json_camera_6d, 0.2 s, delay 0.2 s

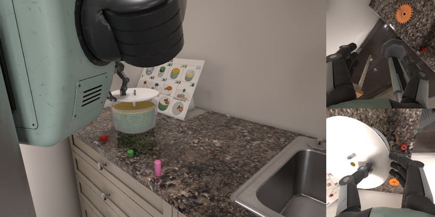R -181 -57 899, 15 91 40, -71 38 -59, 43, tips 0 -30 145, 23 28 147, 0 31 146, -23 28 146. L -486 -102 927, 0 95 31, 98 6 -19, 109, tips 0 64 145, 23 -63 147, 0 -62 147, -23 -63 147. Base. Camera 386, -2 -95 -31
{"right": {"position": [-0.181, -0.057, 0.899], "rotation": [0.685, 0.195, -0.702, -0.713, 0.376, -0.591], "gripper": 0.043, "thumb": [0.000, -0.030, 0.145], "index": [0.023, 0.028, 0.147], "middle": [0.000, 0.031, 0.146], "ring": [-0.023, 0.028, 0.146]}, "left": {"position": [-0.486, -0.102, 0.927], "rotation": [0.197, -0.304, 0.932, 0.980, 0.058, -0.188], "gripper": 0.109, "thumb": [0.000, 0.064, 0.145], "index": [0.023, -0.063, 0.147], "middle": [0.000, -0.062, 0.147], "ring": [-0.023, -0.063, 0.147]}, "base": [0.000, 0.000, 0.000]}

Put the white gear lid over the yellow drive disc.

{"right": {"position": [-0.182, -0.045, 0.902], "rotation": [0.685, 0.195, -0.702, -0.713, 0.379, -0.590], "gripper": 0.028, "thumb": [0.000, -0.017, 0.141], "index": [0.023, 0.023, 0.146], "middle": [0.000, 0.020, 0.145], "ring": [-0.023, 0.023, 0.145]}, "left": {"position": [-0.487, -0.102, 0.927], "rotation": [0.197, -0.304, 0.932, 0.980, 0.056, -0.189], "gripper": 0.110, "thumb": [0.000, 0.064, 0.145], "index": [0.023, -0.063, 0.147], "middle": [0.000, -0.063, 0.147], "ring": [-0.023, -0.063, 0.147]}, "base": [0.000, 0.000, 0.000]}
